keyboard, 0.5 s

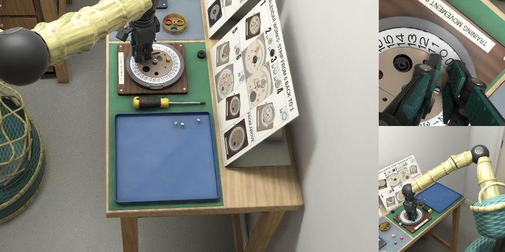R -53 1341 1085, -2 100 -1, -39 0 92, 14. Camera 1396, 6 85 53, 100 -7 0

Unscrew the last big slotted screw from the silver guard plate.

> d1 r2 w15 e50 z3
